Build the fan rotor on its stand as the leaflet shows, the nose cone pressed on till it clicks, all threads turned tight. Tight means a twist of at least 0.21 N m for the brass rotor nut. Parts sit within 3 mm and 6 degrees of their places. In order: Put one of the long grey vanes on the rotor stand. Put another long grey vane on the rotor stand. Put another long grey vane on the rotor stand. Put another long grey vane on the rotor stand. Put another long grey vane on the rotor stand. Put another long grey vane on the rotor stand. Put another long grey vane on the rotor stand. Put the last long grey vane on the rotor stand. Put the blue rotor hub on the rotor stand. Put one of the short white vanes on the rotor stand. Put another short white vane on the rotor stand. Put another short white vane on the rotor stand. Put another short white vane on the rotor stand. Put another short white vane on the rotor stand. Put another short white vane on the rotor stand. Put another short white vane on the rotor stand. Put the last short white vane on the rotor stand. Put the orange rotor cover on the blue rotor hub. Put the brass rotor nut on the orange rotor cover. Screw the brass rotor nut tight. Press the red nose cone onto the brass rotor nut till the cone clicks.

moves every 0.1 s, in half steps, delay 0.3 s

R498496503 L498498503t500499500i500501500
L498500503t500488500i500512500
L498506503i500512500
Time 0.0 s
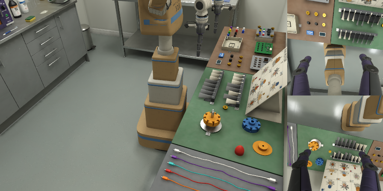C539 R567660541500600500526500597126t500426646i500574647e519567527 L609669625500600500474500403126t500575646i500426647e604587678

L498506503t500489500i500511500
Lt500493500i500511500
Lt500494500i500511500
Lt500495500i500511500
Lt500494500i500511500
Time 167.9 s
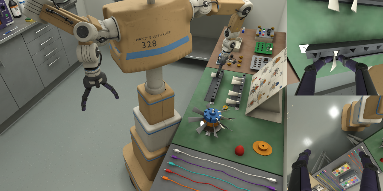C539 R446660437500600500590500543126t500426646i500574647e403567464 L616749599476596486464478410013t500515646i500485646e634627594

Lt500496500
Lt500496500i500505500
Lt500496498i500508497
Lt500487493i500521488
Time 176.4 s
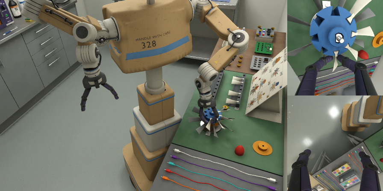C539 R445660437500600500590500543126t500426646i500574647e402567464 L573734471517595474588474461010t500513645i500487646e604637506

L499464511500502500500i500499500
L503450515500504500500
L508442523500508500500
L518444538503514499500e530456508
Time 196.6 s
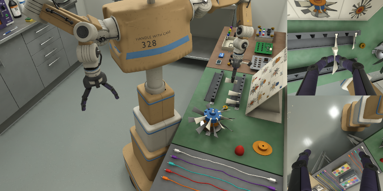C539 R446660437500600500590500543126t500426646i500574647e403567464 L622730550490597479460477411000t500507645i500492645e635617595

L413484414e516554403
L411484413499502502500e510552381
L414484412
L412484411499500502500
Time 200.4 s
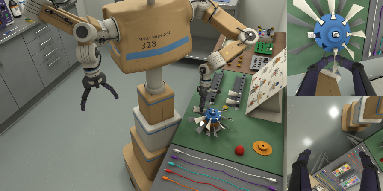C539 R445660437500600500590500543126t500426646i500574647e402567465 L567730492491596474462473412000t500507645i500492645e622646527

L503510502
L503508502
L502504501
hold
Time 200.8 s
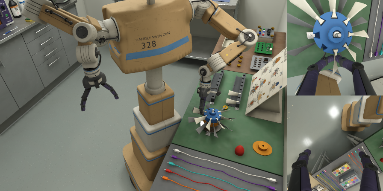C539 R445660437500600500590500543126t500426646i500574647e402567465 L567733492491596475462473412000t500507645i500492645e622647528

hold
Lt500483491i500526486
Lt500494497i500509496
Lt500501500i500499500
Lt500503500i500497500
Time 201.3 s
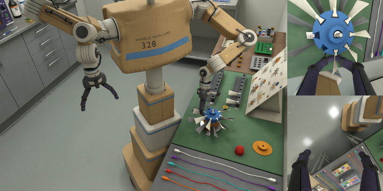C539 R445660437500600500590500543126t500426646i500574647e402567464 L567734491491596474462473412000t500507645i500492645e622648528

Lt500504500i500496500
hold
Lt500502500
Lt500503500
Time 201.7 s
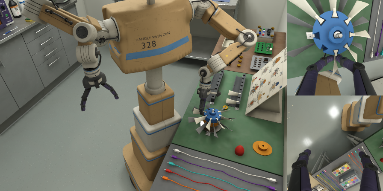C539 R445660437500600500590500543126t500426646i500574647e402567464 L567734491492596474462473412005t500510645i500489646e622648528

L500496504t500503501i500499501
L500492504i500498501
L502488505
L503478506t500501500
L505466507
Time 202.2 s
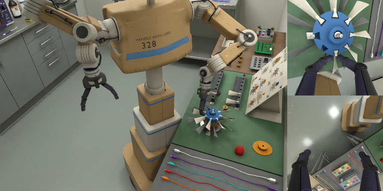C539 R445660437500600500590500543126t500426646i500574647e402567465 L567734492492596474462473412011t500514646i500486646e622648528

L512456516
L522452526
L538454538502500501500
L555458549
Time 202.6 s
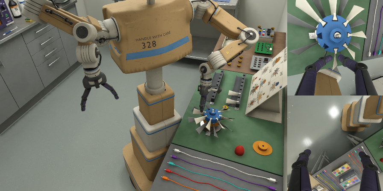C539 R445660437500600500590500543126t500426646i500574647e402567465 L568728493491596474462473412013t500515646i500485647e623645528

L571470561503502499500
L584480571
L594490578
L598498583502500501500
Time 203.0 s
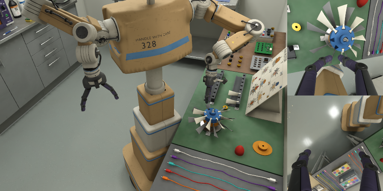C539 R445660437500600500590500543126t500426646i500574647e402567465 L579719503491596475461474412013t500515646i500485647e634636541

L601502582503502502500
L599508581503502499500
L596520578
L589532574503500499500
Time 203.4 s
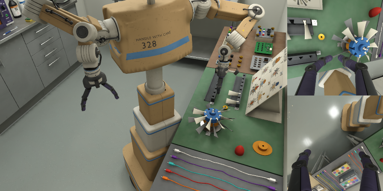C539 R445660437500600500590500543126t500426646i500574647e402567465 L600718520490597477461475411013t500515646i500485647e640627573

L588544573
L576552564
L567560556501502498500
L553562544
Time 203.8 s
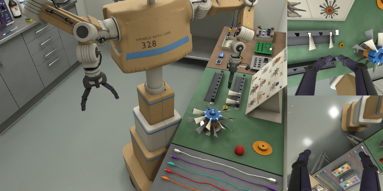C539 R445660437500600500590500543126t500426646i500574647e403567464 L617724535491597478461476411013t500515646i500485647e637620589

L536558530
L524552518
L512542507
L502534501e504522472
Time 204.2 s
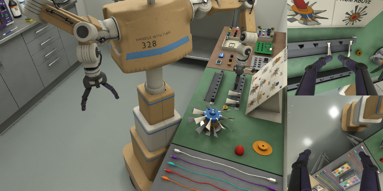C539 R446660437500600500590500543126t500426646i500574647e403567464 L631737546490597479460477411013t500515646i500485647e636621591

L498524496
L496518495
L494512499
L496506500
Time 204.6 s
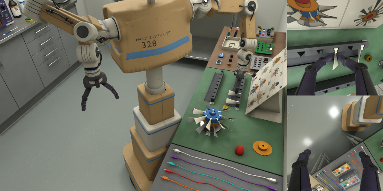C539 R446660437500600500590500543126t500426646i500574647e403567464 L633746547491597479460477411013t500515646i500485647e637627586

hold
hold
hold
hold
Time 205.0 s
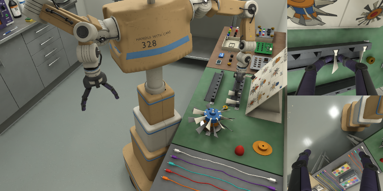C539 R446660437500600500590500543126t500426646i500574647e403567464 L633749546491597479460477411013t500515646i500485647e637629584

hold
L498496499
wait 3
Lt500496500i500505500
hold
Lt500496500i500505500
Lt500496500i500505500
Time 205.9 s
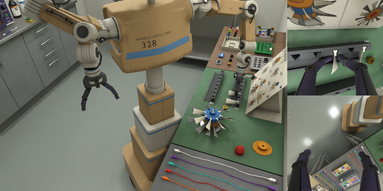C539 R446660437500600500590500543126t500426646i500574647e403567464 L633749546491597479460477411012t500515646i500486647e637629584

Lt500496500i500505500
Lt500496500i500506500
Lt500492496i500513493
Lt500483491i500526484
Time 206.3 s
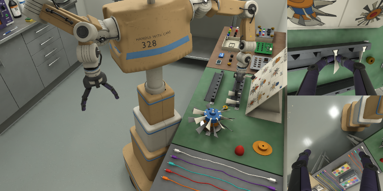C539 R446660437500600500590500543126t500426646i500574647e403567464 L633749546491597479460477411002t500510646i500491647e637629584

Lt500476485i500535475
Lt500477486i500534477
L497494501t500477486i500534477
L497490501t500477487
L499484502
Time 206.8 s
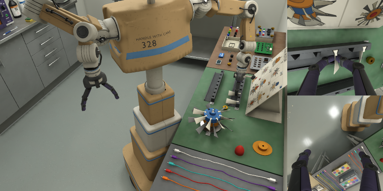C539 R446660437500600500590500543126t500426646i500574647e403567464 L633749546491597479460477411000t500508645i500493646e637629584

L499474502
L497464501
L492456498500502500500
L484450491500506500500
